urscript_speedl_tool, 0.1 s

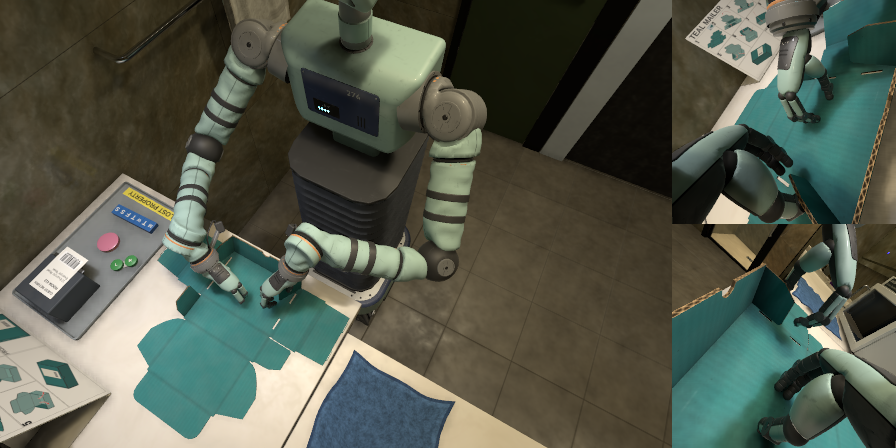R -270 922 334, 0 100 0, 71 0 -71, 31, tips 13 16 104, 18 60 105, 3 60 105. L -154 881 307, 4 100 3, 82 -5 57, 31, tips 11 -17 104, 17 -60 105, 3 -61 105. Base. Camera 1757, -2 87 49, 100 2 0

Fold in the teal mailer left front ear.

speedl(in_tool([0.000, 0.000, 0.000, 0.00, 0.00, 0.00]), a=5) # right
rq_move(163) # right
set_thumb([0.000, 0.000, 0.000]) # right
set_index([0.000, 0.000, 0.000]) # right
set_middle([0.000, 0.000, 0.000]) # right
speedl(in_tool([0.122, 0.022, 0.039, -0.28, 0.01, 0.00]), a=5) # left
rq_move(162) # left
set_thumb([0.000, 0.000, 0.000]) # left
set_index([0.000, 0.000, 0.000]) # left
set_middle([0.000, 0.000, 0.000]) # left
set_base([0.000, 0.000, 0.00])
